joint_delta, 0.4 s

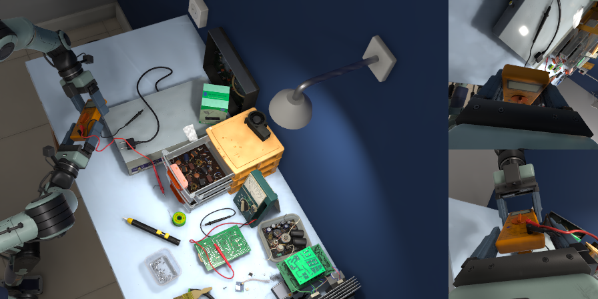R joints -23 68 12 111 141 73 -65, 301 290 115, 39 92 11, 67 -36 65, 94. L joints -1 21 -52 111 61 63 146, 323 344 116, 43 -54 -73, 67 -35 65, 76. Torso joints 286. Camera 426 -664 1654, 15 49 -86, 99 -10 12

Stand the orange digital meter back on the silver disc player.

R508495496522493514494500 L508502496479491519511490
